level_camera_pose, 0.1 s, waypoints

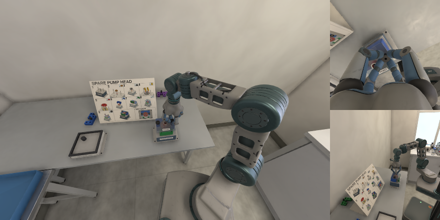R 42 536 392, 0 100 0, 34 0 -94, 18, tips 0 -17 157, 20 0 157, 0 20 158, -17 0 157. Base. Head 12 49. Camera 1536, 0 75 66, 100 0 0
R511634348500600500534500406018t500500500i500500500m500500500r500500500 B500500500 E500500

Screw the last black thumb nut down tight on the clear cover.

R511634348500600500487500401004t500514492i478500488m500477487r520500488 E496499
